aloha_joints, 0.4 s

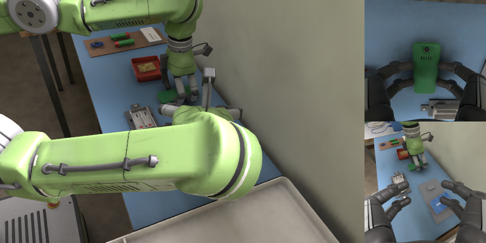R joints 33 -11 96 27 112 -139 67, 531 -251 141, 35 74 -57, 91 -42 1, 59, tips 19 -38 139, 18 38 139, -18 37 139, -18 -38 139. L joints -24 28 62 10 44 -123 157, 590 -31 6, 1 -2 -100, 1 -100 2, 42, tips 18 30 131, 18 -28 129, -18 -28 129, -18 29 129. Torso joints 564. Base. Camera 332 -585 513, 32 63 -71, 92 -40 5
[-0.414, 0.487, 1.082, 0.182, 0.759, -2.149, 2.742, 0.33, 0.018, 0.030, 0.131, 0.018, -0.028, 0.129, -0.018, -0.028, 0.129, -0.018, 0.029, 0.129, 0.581, -0.194, 1.678, 0.463, 1.956, -2.428, 1.166, 0.47, 0.019, -0.038, 0.139, 0.018, 0.038, 0.139, -0.018, 0.037, 0.139, -0.018, -0.038, 0.139, 0.564, 0.000, 0.000, 0.000]

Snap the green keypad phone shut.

[-0.413, 0.490, 1.016, 0.233, 0.762, -2.151, 2.743, 0.21, 0.018, 0.029, 0.131, 0.018, -0.024, 0.129, -0.018, -0.023, 0.129, -0.018, 0.023, 0.128, 0.579, -0.181, 1.671, 0.459, 1.956, -2.429, 1.171, 0.47, 0.019, -0.038, 0.139, 0.018, 0.038, 0.139, -0.018, 0.038, 0.139, -0.018, -0.038, 0.139, 0.562, 0.000, 0.000, 0.000]
